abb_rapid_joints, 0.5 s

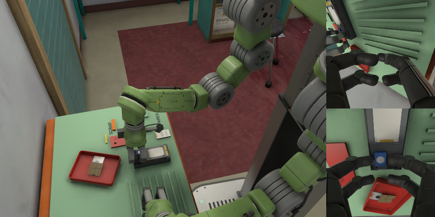R joints -19 -17 51 81 122 143 49, 449 -78 868, 8 1 -100, -4 100 0, 23, tips 19 -19 130, 18 19 130, -18 19 130, -18 -19 130. L joints 18 -26 48 93 96 -140 -43, 430 141 911, 20 -61 -77, 16 79 -59, 0, tips 0 0 147, 18 -11 108, -18 -11 109, -18 11 109. Torso joints 716. Base. Camera 434 463 1664, -11 -67 -73, -98 18 -2
T_ROB_R: MoveAbsJ [-18.6,-16.7,50.5,81.4,122.4,143.3,49.4], vmax, fine, tool0;
T_ROB_R: g_MoveTo 22.5;
T_ROB_R: Set_thumb [18.6,-19.3,130.5];
T_ROB_R: Set_index [18.4,19.2,130.2];
T_ROB_R: Set_middle [-18.4,18.6,130.4];
T_ROB_R: Set_ring [-18.4,-18.6,130.2];
T_ROB_L: MoveAbsJ [17.8,-25.8,47.6,93.1,96.5,-139.9,-42.7], vmax, fine, tool0;
T_ROB_L: g_MoveTo 0.0;
T_ROB_L: Set_thumb [0.0,0.1,147.0];
T_ROB_L: Set_index [18.4,-11.2,108.0];
T_ROB_L: Set_middle [-18.4,-11.3,108.6];
T_ROB_L: Set_ring [-18.4,11.2,108.5];
Set_torso [716.5];
Set_base [0.0,0.0,0.0];

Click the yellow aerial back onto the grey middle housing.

T_ROB_R: MoveAbsJ [-13.9,-13.2,52.4,76.7,121.6,144.9,43.6], vmax, fine, tool0;
T_ROB_R: g_MoveTo 42.5;
T_ROB_R: Set_thumb [18.6,-29.3,130.5];
T_ROB_R: Set_index [18.4,29.2,130.2];
T_ROB_R: Set_middle [-18.4,28.7,130.4];
T_ROB_R: Set_ring [-18.4,-28.6,130.2];
T_ROB_L: MoveAbsJ [17.7,-25.7,47.6,93.0,96.4,-139.8,-42.7], vmax, fine, tool0;
T_ROB_L: g_MoveTo 0.5;
T_ROB_L: Set_thumb [0.6,0.5,146.6];
T_ROB_L: Set_index [18.4,-11.1,107.9];
T_ROB_L: Set_middle [-18.4,-11.4,108.5];
T_ROB_L: Set_ring [-18.4,11.3,108.5];
Set_base [0.2,-0.1,0.0];
